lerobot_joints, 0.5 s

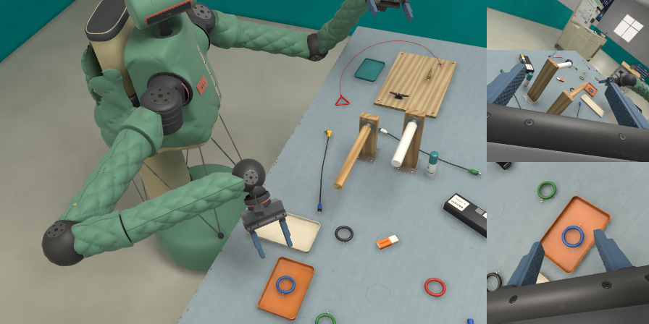R joints 81 105 -72 134 -122 92 -94, 492 -674 138, 34 -55 -77, -85 -52 -1, 69. L joints 56 22 -17 106 -86 68 0, 789 65 364, 22 -97 -7, -91 -24 34, 110. Torso joints 477. Camera 682 -1399 1315, -20 64 -74, 98 16 -13
{"right_j1.pos": 80.7, "right_j2.pos": 105.3, "right_j3.pos": -72.0, "right_j4.pos": 134.5, "right_j5.pos": -122.3, "right_j6.pos": 92.1, "right_j7.pos": -94.0, "right_grip.pos": 63, "left_j1.pos": 55.7, "left_j2.pos": 22.4, "left_j3.pos": -16.6, "left_j4.pos": 106.3, "left_j5.pos": -86.4, "left_j6.pos": 67.7, "left_j7.pos": 0.4, "left_grip.pos": 100, "t1.pos": 476.7}

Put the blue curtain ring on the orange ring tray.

{"right_j1.pos": 79.7, "right_j2.pos": 105.3, "right_j3.pos": -70.3, "right_j4.pos": 134.6, "right_j5.pos": -121.7, "right_j6.pos": 92.6, "right_j7.pos": -93.9, "right_grip.pos": 63, "left_j1.pos": 55.9, "left_j2.pos": 22.4, "left_j3.pos": -16.6, "left_j4.pos": 106.2, "left_j5.pos": -86.3, "left_j6.pos": 67.7, "left_j7.pos": 0.5, "left_grip.pos": 100, "t1.pos": 475.2}
